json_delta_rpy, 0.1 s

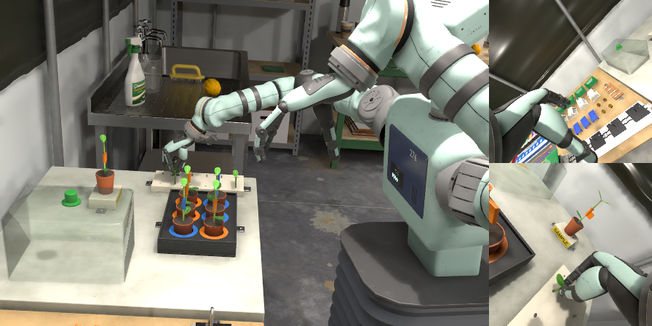R 556 -455 57, 0 0 -100, 100 -1 0, 0, tips 12 30 105, 14 43 105, 6 36 61. L 410 303 434, 0 0 -100, -100 0 0, 81, tips 13 10 103, 18 -89 104, 3 -90 105. Base. Camera 584 955 704, -14 -91 -40, -99 13 7

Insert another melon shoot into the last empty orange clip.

{"right": {"position": {"x": 0.2, "y": 0.6, "z": 8.3}}}
